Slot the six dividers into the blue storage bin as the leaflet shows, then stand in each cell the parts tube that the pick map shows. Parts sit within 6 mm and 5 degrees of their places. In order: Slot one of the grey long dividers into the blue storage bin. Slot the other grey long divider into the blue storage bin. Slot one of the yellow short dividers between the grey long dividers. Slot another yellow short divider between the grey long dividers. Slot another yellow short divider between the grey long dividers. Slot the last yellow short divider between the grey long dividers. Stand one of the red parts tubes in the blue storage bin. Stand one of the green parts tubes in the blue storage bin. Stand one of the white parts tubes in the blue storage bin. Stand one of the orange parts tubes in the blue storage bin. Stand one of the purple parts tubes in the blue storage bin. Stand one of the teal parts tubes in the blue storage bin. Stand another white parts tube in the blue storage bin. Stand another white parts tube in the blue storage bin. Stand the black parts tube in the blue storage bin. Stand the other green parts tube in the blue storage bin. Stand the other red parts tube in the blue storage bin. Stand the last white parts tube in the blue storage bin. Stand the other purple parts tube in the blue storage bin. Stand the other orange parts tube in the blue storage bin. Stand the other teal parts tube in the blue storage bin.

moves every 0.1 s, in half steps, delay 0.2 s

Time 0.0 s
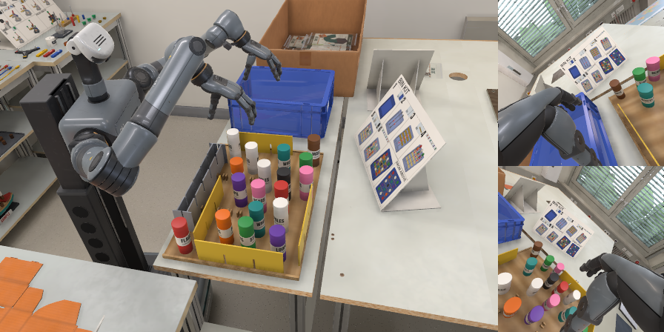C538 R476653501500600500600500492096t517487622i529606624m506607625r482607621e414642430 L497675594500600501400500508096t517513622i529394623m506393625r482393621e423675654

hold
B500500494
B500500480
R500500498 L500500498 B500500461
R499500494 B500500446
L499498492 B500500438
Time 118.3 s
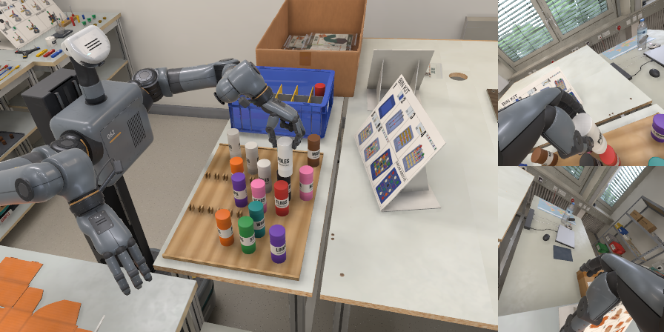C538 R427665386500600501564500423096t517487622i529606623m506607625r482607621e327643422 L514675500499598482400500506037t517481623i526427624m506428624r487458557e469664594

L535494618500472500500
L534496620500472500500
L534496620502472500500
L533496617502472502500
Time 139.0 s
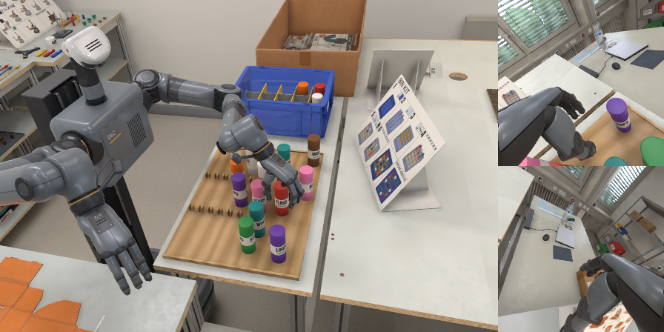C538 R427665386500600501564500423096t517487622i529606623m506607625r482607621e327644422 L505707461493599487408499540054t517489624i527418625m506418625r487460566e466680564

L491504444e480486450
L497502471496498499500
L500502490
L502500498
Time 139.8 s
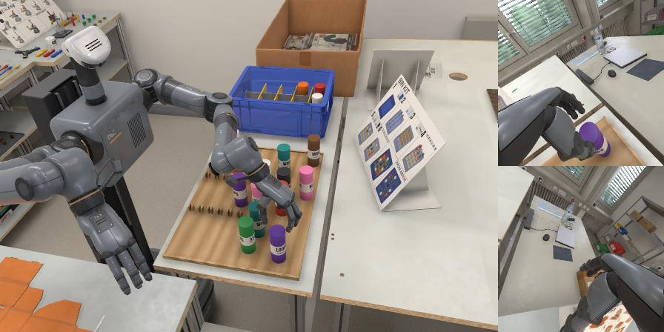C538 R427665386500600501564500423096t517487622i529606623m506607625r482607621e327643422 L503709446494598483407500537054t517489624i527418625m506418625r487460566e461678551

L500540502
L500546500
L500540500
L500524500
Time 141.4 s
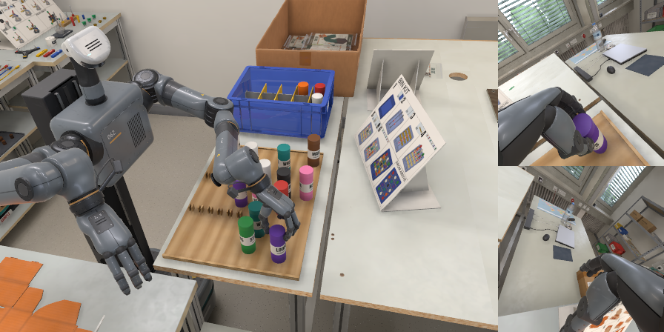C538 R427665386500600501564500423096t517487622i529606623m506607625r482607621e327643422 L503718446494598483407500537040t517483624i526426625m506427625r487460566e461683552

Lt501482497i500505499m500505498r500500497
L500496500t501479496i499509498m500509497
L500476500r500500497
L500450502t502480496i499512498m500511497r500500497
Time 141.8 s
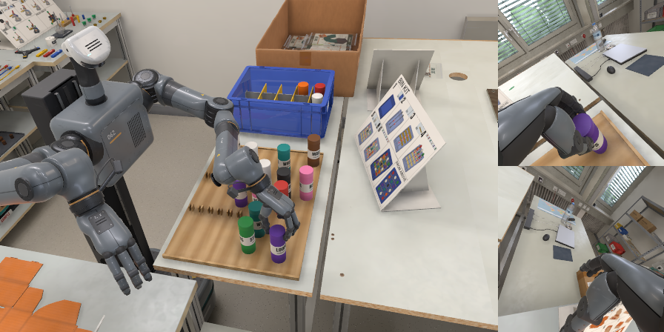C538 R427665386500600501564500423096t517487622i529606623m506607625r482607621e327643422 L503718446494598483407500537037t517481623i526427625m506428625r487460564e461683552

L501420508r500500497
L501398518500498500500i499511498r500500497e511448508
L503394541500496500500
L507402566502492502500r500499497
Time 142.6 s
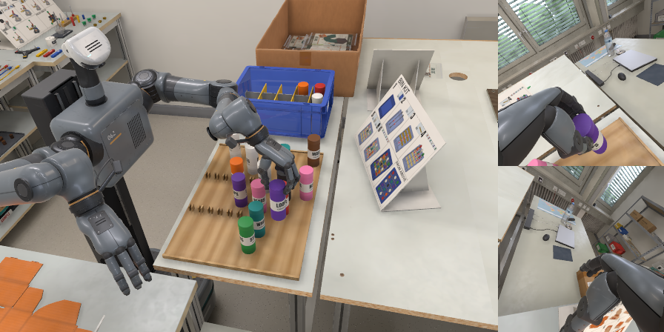C538 R427665386500600501564501423096t517487622i529606623m506607625r482607621e328644422 L506685466496598482404501529036t516481624i526428625m506429625r487459557e467671565

L519484623502484502500e510504593
L517488623502484502500
L517488625502482502500
L517488623502482502500
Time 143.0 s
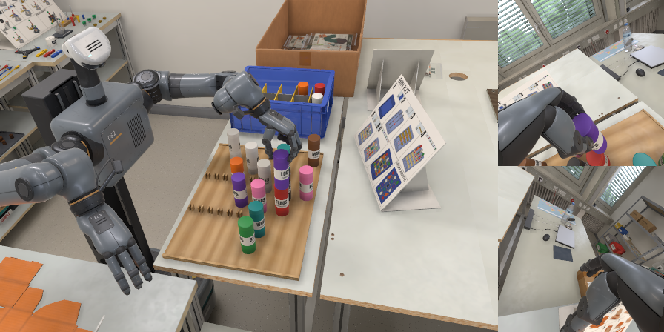C538 R427665386500600501564501423096t517487622i529606623m506607625r482607621e328644422 L510681489497598482402500518036t516481624i526428625m506429625r487458557e469672581

L519486623502484500500
L519488623502484500500e479494588
L517488623502484502500
L517486623502482502500t503479496r500499500
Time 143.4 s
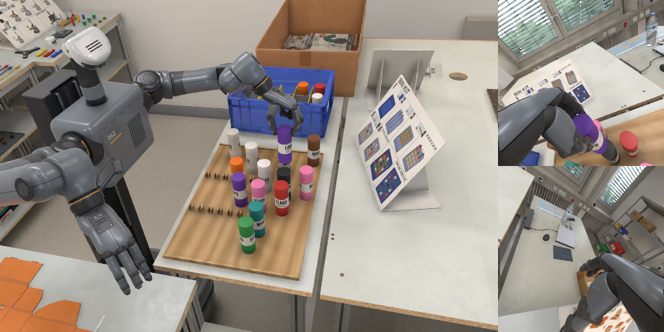C538 R427665386500600501564501423096t517487622i529606623m506607625r482607621e328644422 L514678518500598482400500504036t516481624i526428625m506429625r487458557e466674605

L517486625502482502500
L518486621502484500500
L518486621502484500500
L518486621502484500500
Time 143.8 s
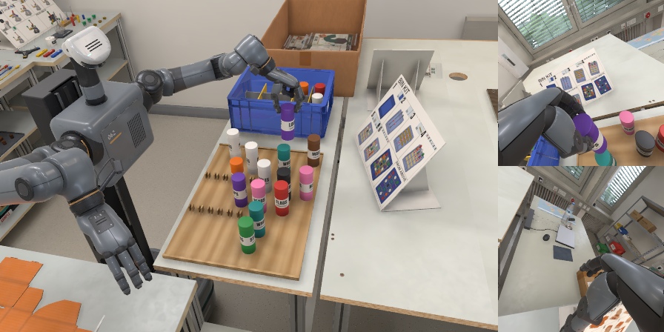C538 R427665386500600501564501423096t517487622i529606623m506607625r482607621e327644422 L518675542501598482400500493036t517481624i526428625m506429625r486457557e460673619

L517484623500482500500
L515484622500482502500e443474559
L515486622502484500500
L517488623502484500500
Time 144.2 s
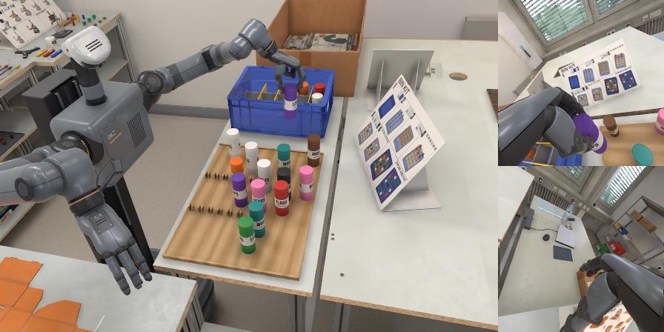C538 R427665386500600501564500423096t517487622i529606623m506607625r482607621e327643422 L522672572503598483402499478036t517481624i526428625m506429625r486457557e447669637

L518494621500484500500
L518506619500486500500
L515534604502490500500
L512564585502492500500
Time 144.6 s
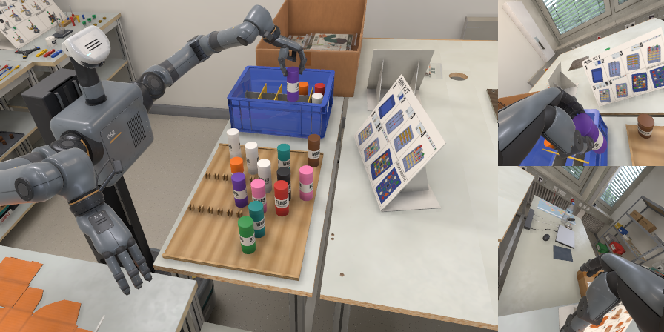C538 R427665386500600501564501423096t517487622i529606623m506607625r482607621e327643422 L527671598504599484405499468036t517481624i526428625m506429625r486457557e434663646

L508584550
L505590519
L502568500502498500500
L500540498
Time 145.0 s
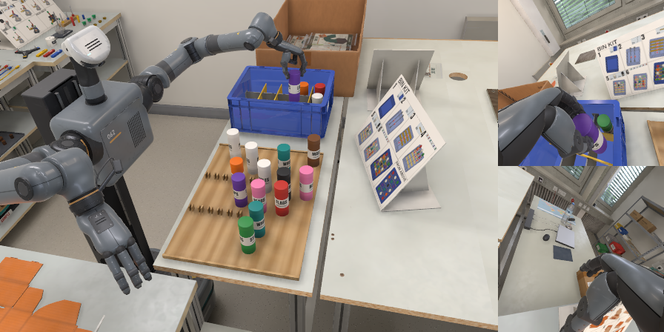C538 R427665386500600501564500423096t517487622i529606623m506607625r482607621e327643422 L529687610505599484406499465036t517481624i526428625m506429625r486457557e428671650

L498520498
L498510500
hold
hold
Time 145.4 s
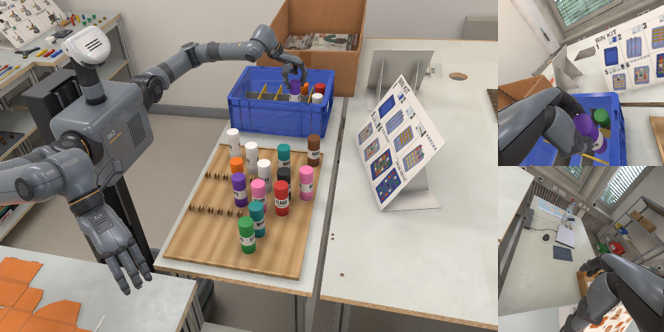C538 R427665386500600501564500423096t517487622i529606623m506607625r482607621e327643422 L528693610505599485407499464036t517481624i526428625m506429625r486457557e427674651

hold
hold
hold
hold
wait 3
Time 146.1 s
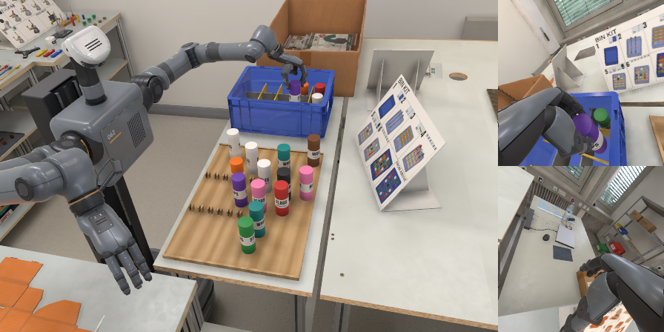C538 R427665386500600501564500423096t517487622i529606623m506607625r482607621e327643422 L529693610505599485407499464036t517481624i526428625m506429625r486457557e427674651

L500520500500500498500
L500544502
L502562502498500498500
L502570502
L500576500
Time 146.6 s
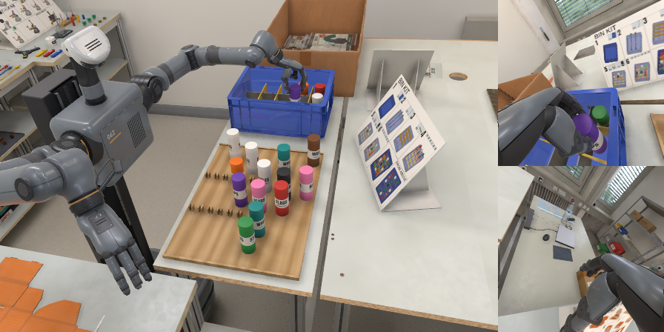C538 R427665386500600501564500423096t517487622i529606623m506607625r482607621e327643422 L529701610506599484407500464036t517481624i526428625m506429625r486457557e425678651

L498572500
L498560500
L500542500
L500522500
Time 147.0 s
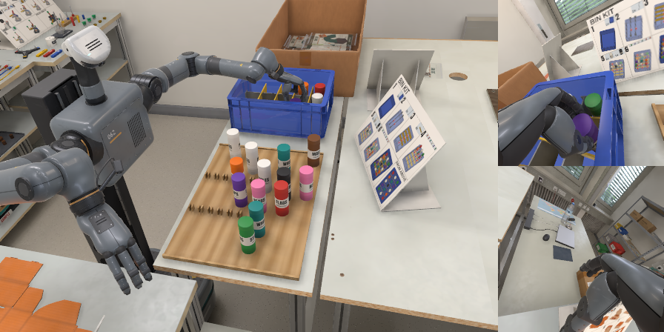C538 R427665386500600501564500423096t517487622i529606623m506607625r482607621e327643422 L528716610506599484407500464036t517481624i526428625m506429625r486457557e423685652

hold
L498502500
hold
Lt502484497i499508498m500507498
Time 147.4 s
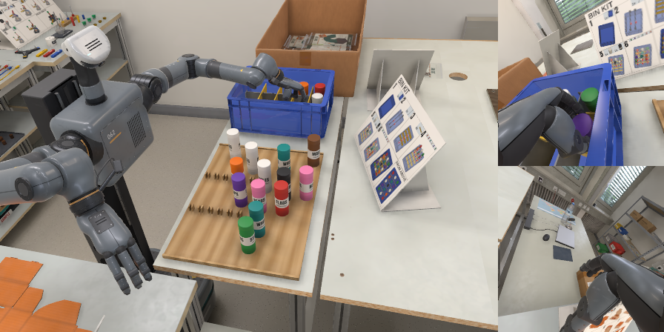C538 R427665386500600501564500423096t517487622i529606623m506607625r482607621e327643422 L528719610507598484407500464036t517481624i526428625m506429625r486457557e423686652

Lt501495499i500503499m500502499
Lt500501500i500499500m500499500
Lt500501500i500499500m500499500
Lt500501500i500498500m500498500
Lt500502500i500498500m500498500
Lt500505500i501494500m500494500r500501501
Lt500507500i501492500m500492500r500501505
Lt500504500i501494500r500502506
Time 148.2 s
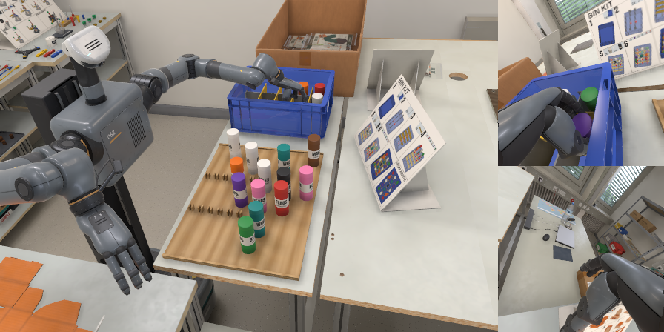C538 R427665386500600501564500423096t517487622i529606623m506607625r482607621e327643422 L528719610506598484407500464045t517485624i526424625m506424625r486457557e423686652

Lr500502507
L500496500r500501505
L500476500
L500448500
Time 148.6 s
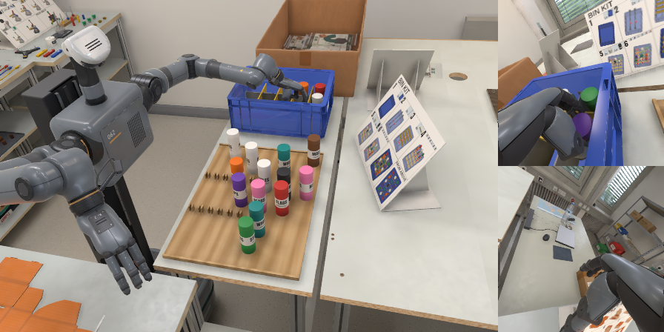C538 R427665386500600501564500423096t517487622i529606623m506607625r482607621e327643422 L528719610506598484407500464055t517489624i527418625m506418625r487460564e423686652

L498416498r500500501e512462500
L496398489
L488412449500504500500
L480444405500508500500
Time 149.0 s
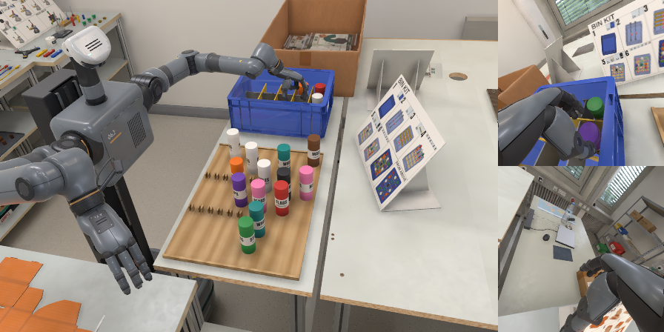C538 R427665386500600501564500423096t517487622i529606623m506607625r482607621e327643422 L528706610507599484407501464055t517489624i527418625m506418625r487460566e424682652

L476480382500510500500
L475508376500510500500
L473524374500510500500
L473530374500512500500
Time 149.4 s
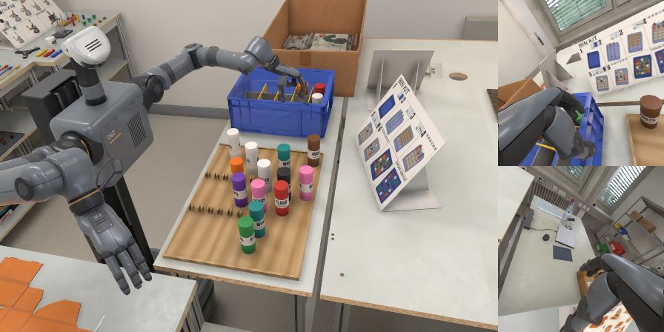C538 R427665386500600501564500423096t517487622i529606623m506607625r482607621e327644422 L523697586506599484405501470055t517489624i527418625m506418625r487460567e433674648

L473534372498512500500
L473534374498512500500
L475532386500510500500
L476526403500508500500
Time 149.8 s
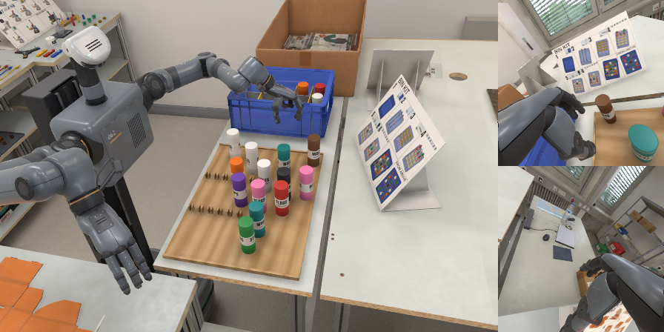C538 R427665386500600501564500423096t517487622i529606623m506607625r482607621e327644422 L517704559505598483402501478055t517489624i527418625m506418625r487460567e446683637

L484518430e532518457
L491512458e519508473
L495506481
L497502493
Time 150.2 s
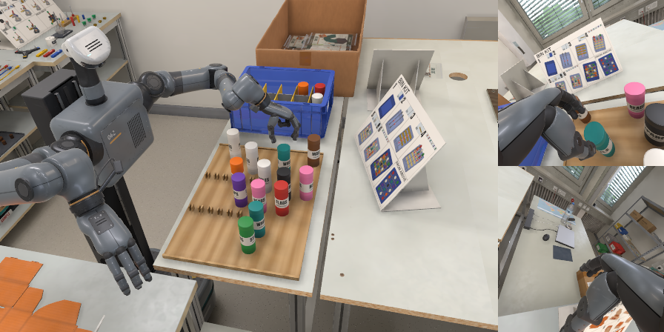C538 R427665386500600501564500423096t517487622i529606623m506607625r482607621e327644422 L513708543504599483402501482055t517489624i527418625m506418625r487460567e452687628

L498502498500502502500
hold
hold
hold
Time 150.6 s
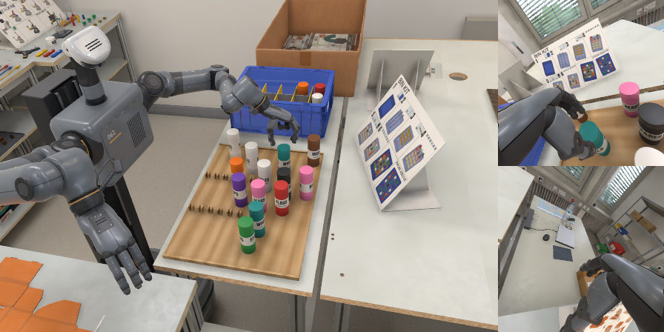C538 R427665386500600501564500423096t517487622i529606623m506607625r482607621e327643422 L512709541503599483402500482055t517489624i527418625m506418625r487460567e453688626

L500520502
L502538502
L502546500
L502538500
L500524500
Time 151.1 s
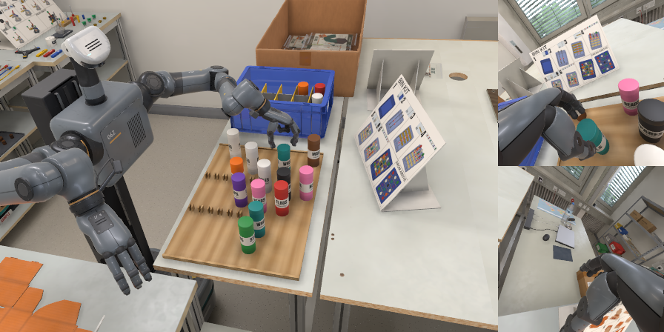C538 R427665386500600501564500423096t517487622i529606623m506607625r482607621e327643422 L513714542503598483402500482055t517489624i527418625m506418625r487460567e452691627

L498508500
hold
hold
Lt500497500i500503500m500503500
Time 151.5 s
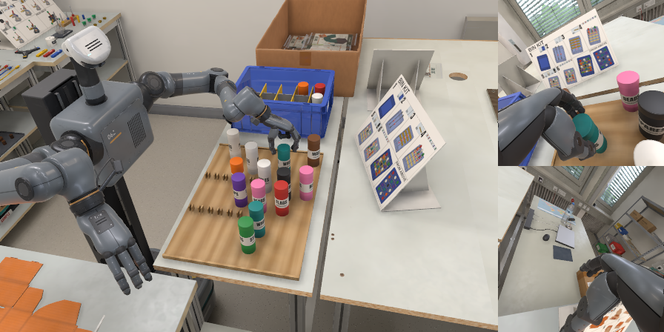C538 R427665386500600501564500423096t517487622i529606623m506607625r482607621e327643422 L512718541503598483402500482055t517489624i527418625m506418625r487460567e452692627

Lt500495500i500505500m500505500
Lm500505500
Lt500496500i500505500m500505500
Lt500496500i500505500m500505500
Lt499496500i499506500m500505500
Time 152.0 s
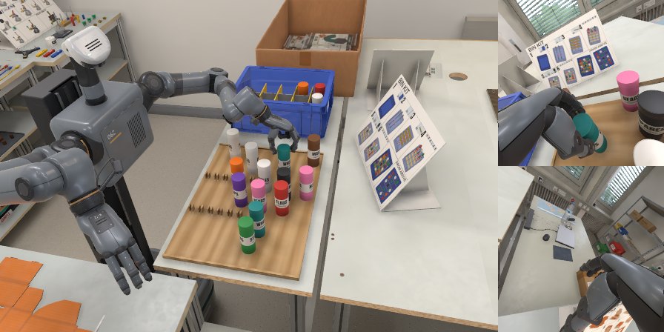C538 R427665386500600501564500423096t517487622i529606623m506607625r482607621e327643422 L512718541503598483402500482046t517485624i526422625m506423625r487460567e452692627

Lt499500500i499506500m500505500
Lt500497499i500502499m500502499
Lt501488498i500504499m500504498r500500498
Lt502479496i500506498m500506497r500500497
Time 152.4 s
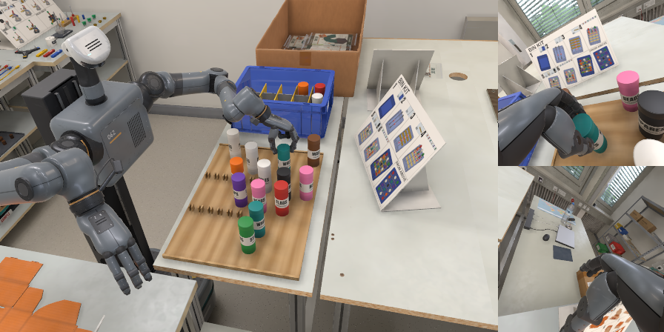C538 R427665386500600501564500423096t517487622i529606623m506607625r482607621e327643422 L512718541503598483402500482040t516484624i526428625m506428625r487460567e452692627

L500496500t502479496i499509498m500508497
L500476500t502480496i499511498m500510498r500500497
L500448500r500500497
L498418500r500500497
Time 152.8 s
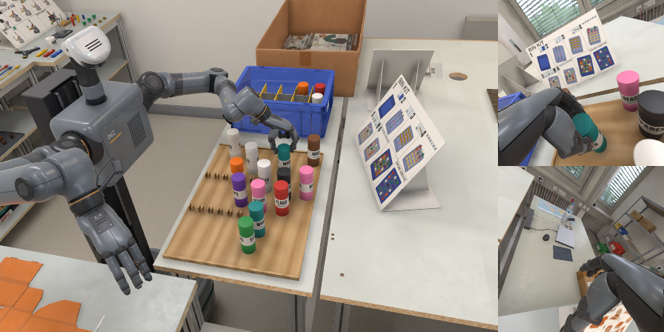C538 R427665386500600501564500423096t517487622i529606623m506607625r482607621e327643422 L512717542503598483402500482037t517481623i526427624m506427624r487460564e452691627

L500394502r500500497e520458487
L502384513e518452491
L505384529r500499497e511452498
L511396555e495456515
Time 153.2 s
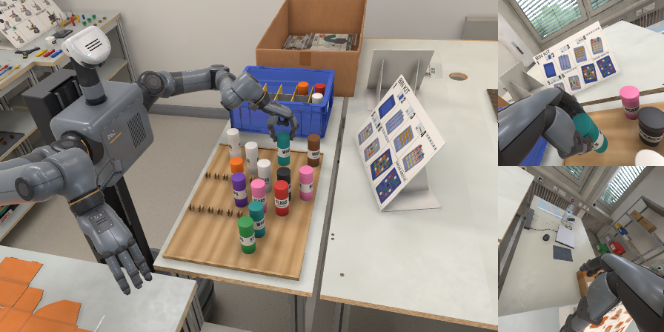C538 R427665386500600501564500423096t517487622i529606623m506607625r482607621e327643422 L513702542503598483402500482037t517481623i526428625m506428625r487460560e455686625

L517412578498500502500e480456533
L522434599498498502500r500499499e466466547
L526452610
L527470614
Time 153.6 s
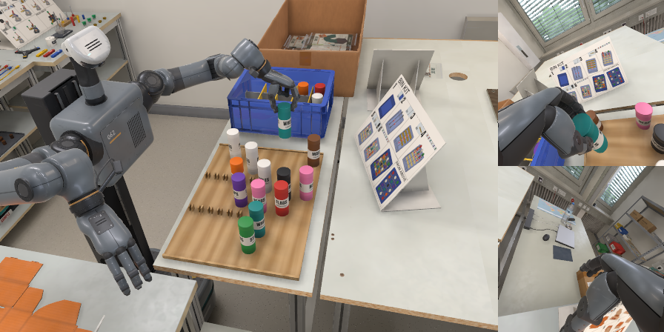C538 R427665386500600501564501423096t517487622i529606623m506607625r482607621e327644422 L516678555503598483402500482037t517481623i526428625m506428625r487459557e452674631

L526482618500498500500
L526492618
L528498620502496500500
L528506620
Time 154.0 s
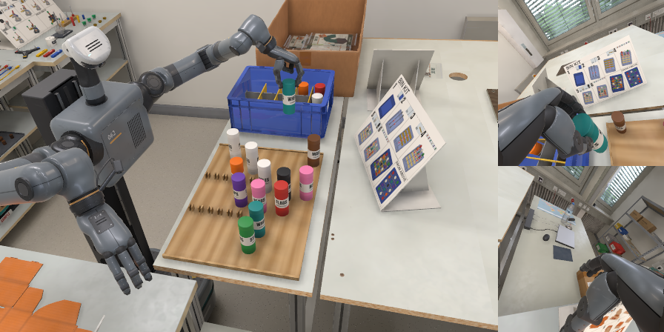C538 R427665386500600501564501423096t517487622i529606623m506607625r482607621e328644422 L522672581503598483402499480037t517481623i526428625m506428625r487458557e441671642

L528512619
L529522617
L527532614502498500500
L524548606502496500500
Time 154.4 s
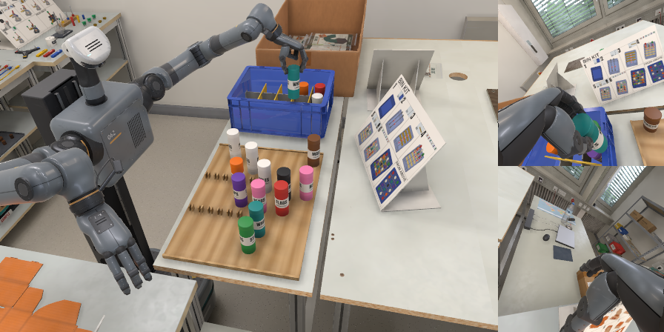C538 R427665386500600501564500423096t517487622i529606623m506607625r482607621e328644422 L528673603502599483402499479037t517481623i526428625m506428625r487458557e435672646

L523564593
L515570564
L508566534t503480496r500499499
L504544513
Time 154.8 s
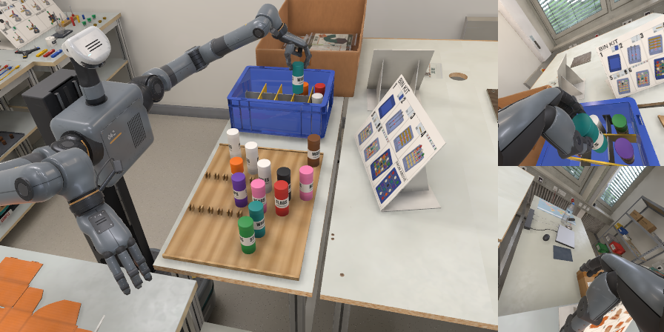C538 R427665386500600501564500423096t517487622i529606623m506607625r482607621e328644422 L534685628502599484403498478037t517481623i526428625m506428625r487458557e430680649

L500522502
L498506498
hold
hold
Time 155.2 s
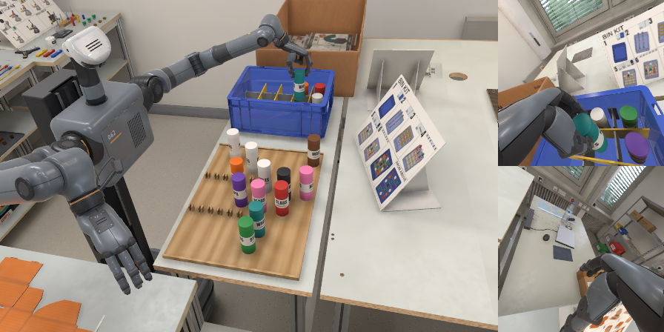C538 R427665386500600501564500423096t517487622i529606623m506607625r482607621e328644422 L535693631502599484403499478037t517481623i526428625m506428625r486457556e429684649

L500520500502500498500
L500544500
L500562500502500498500
L500570502
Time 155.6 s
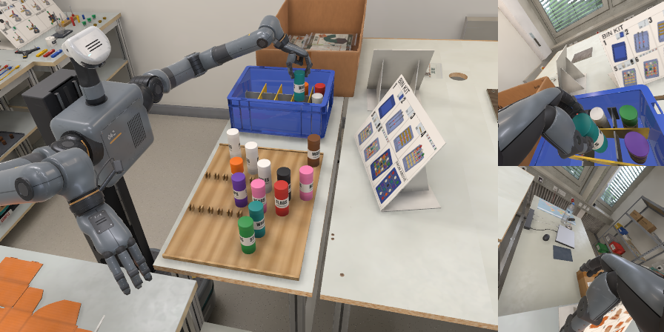C538 R427665386500600501564500423096t517487622i529606623m506607625r482607621e328644422 L535695631503599485403499478037t517481623i526428625m506428625r486457556e428684649

L500576500
L500574500
L500560500
L498544500
